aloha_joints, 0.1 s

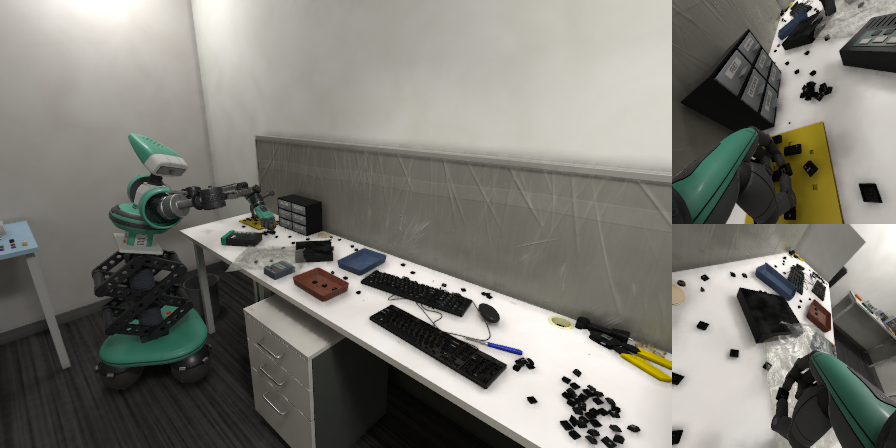R joints 137 58 -121 105 73 -102 125, 554 -363 84, 1 1 -100, 11 -99 0, 4, tips 18 33 106, 19 59 108, 7 45 65, -10 42 57, -22 41 52. L joints 89 24 -64 78 75 -65 -10, 651 -2 39, 1 0 -100, -54 84 -1, 4, tips 18 -33 106, 18 -59 108, 7 -44 65, -10 -41 58, -22 -41 52. Torso joints 108. Base. Camera -160 -1937 702, 55 77 -33, 81 -59 -1
[1.556, 0.415, -1.124, 1.356, 1.301, -1.140, -0.180, 0.04, 0.018, -0.033, 0.106, 0.018, -0.059, 0.108, 0.007, -0.044, 0.065, -0.010, -0.041, 0.058, -0.022, -0.041, 0.052, 2.399, 1.015, -2.111, 1.828, 1.266, -1.774, 2.178, 0.04, 0.018, 0.033, 0.106, 0.019, 0.059, 0.108, 0.007, 0.045, 0.065, -0.010, 0.042, 0.057, -0.022, 0.041, 0.052, 0.108, 0.000, 0.000, 0.000]

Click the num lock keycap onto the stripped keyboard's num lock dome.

[1.568, 0.392, -1.085, 1.372, 1.451, -1.240, -0.410, 0.00, 0.018, -0.036, 0.105, 0.019, -0.056, 0.106, 0.007, -0.044, 0.065, -0.011, -0.043, 0.057, -0.021, -0.041, 0.053, 2.408, 1.052, -2.113, 1.868, 1.221, -1.732, 2.088, 0.00, 0.018, 0.035, 0.105, 0.019, 0.055, 0.106, 0.007, 0.044, 0.065, -0.010, 0.041, 0.057, -0.021, 0.041, 0.052, 0.108, 0.000, 0.000, 0.000]
